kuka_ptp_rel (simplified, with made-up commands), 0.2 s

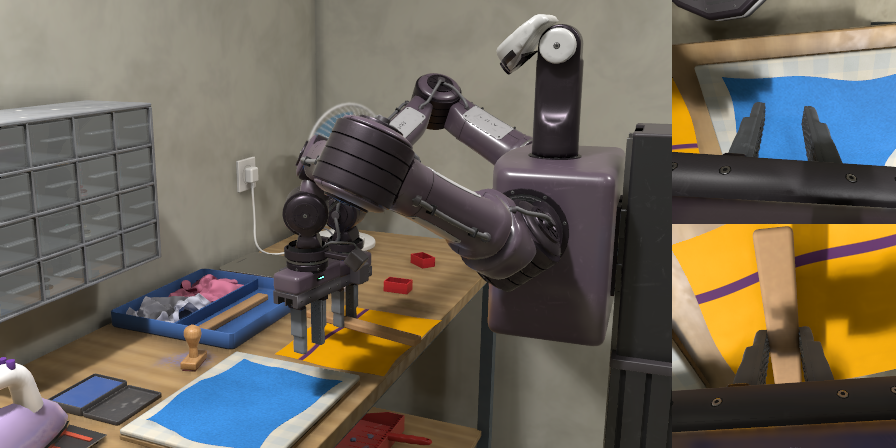R joints 121 15 -117 108 -63 23 16, 424 -26 881, 0 0 -100, -26 -97 0, 27. L joints 141 54 -128 128 -77 26 145, 380 231 939, -1 0 -100, 22 97 0, 34. Torso joints 623. Base. Camera -99 1254 1405, 38 -89 -24, -92 -39 -1

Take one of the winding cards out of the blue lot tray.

R: PTP_REL {A1 -0.79, A2 -1.42, A3 -0.27, A4 1.72, A5 1.28, A6 -1.80, A7 -3.61}
R: GRIP(24.7)
L: PTP_REL {A1 -0.04, A2 -0.02, A3 -0.03, A4 -0.09, A5 0.01, A6 -0.01, A7 -0.07}
